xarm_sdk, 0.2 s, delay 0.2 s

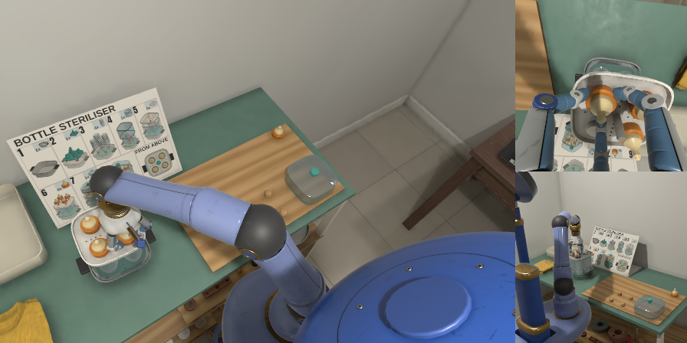R 450 283 182, 1 1 -100, 42 91 1, 39, tips 0 -27 145, 24 14 146, -24 14 145. Base. Camera 4 348 1111, 38 -42 -82, -57 -81 14
arm.set_servo_cartesian([450.0, 283.5, 181.9, 179.5, 0.4, 155.1])
arm.set_gripper_position(231)
arm.move_thumb(0.0, -27.1, 145.0)
arm.move_index(23.8, 13.8, 145.5)
arm.move_middle(-23.7, 13.7, 145.3)
base.move(0.0, 0.0, 0.0)

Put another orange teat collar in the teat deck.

arm.set_servo_cartesian([449.9, 283.4, 181.1, 179.4, 0.4, 155.1])
arm.set_gripper_position(250)
arm.move_thumb(0.0, -28.3, 145.0)
arm.move_index(25.4, 15.0, 145.9)
arm.move_middle(-25.3, 14.5, 145.8)
base.move(0.1, 0.2, 0.0)
